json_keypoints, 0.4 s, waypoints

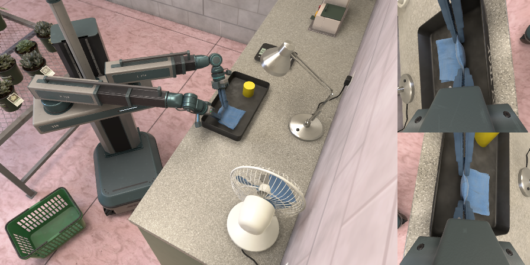R 316 579 30, -7 60 -80, 64 64 42, 4. L 249 637 29, 60 3 -80, -62 -62 -49, 4. Camera 1191 255 1225, -56 14 -82, 28 96 -3
{"right": {"points": [325.2, 506.8, 125.8, 308.5, 571.0, 25.1, 324.0, 586.3, 35.2]}, "left": {"points": [177.5, 633.3, 125.1, 242.0, 629.9, 23.3, 256.5, 644.5, 34.7]}}

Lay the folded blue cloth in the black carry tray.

{"right": {"points": [326.5, 508.1, 125.1, 304.7, 567.0, 20.9, 330.5, 592.6, 37.7]}, "left": {"points": [179.2, 634.2, 125.5, 238.6, 625.8, 19.7, 263.0, 650.3, 38.9]}}
